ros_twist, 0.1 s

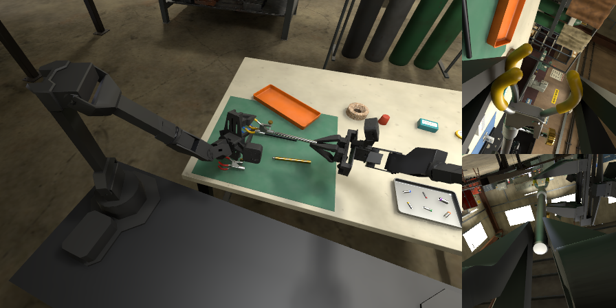R 365 -26 139, 5 99 -10, -100 5 3, 9. L 376 164 137, 92 -33 -19, 22 7 97, 47. Camera -137 29 639, 58 24 -78, 38 -93 0

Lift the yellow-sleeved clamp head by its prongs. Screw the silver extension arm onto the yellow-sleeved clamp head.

right_twist: {linear: {x: -0.005, y: 0.003, z: 0.000}, angular: {x: 0.09, y: 2.06, z: -0.20}}
right_gripper: {position: 0.000}
left_twist: {linear: {x: 0.004, y: 0.005, z: -0.001}, angular: {x: 0.00, y: -0.01, z: 0.03}}
left_gripper: {position: 0.037}
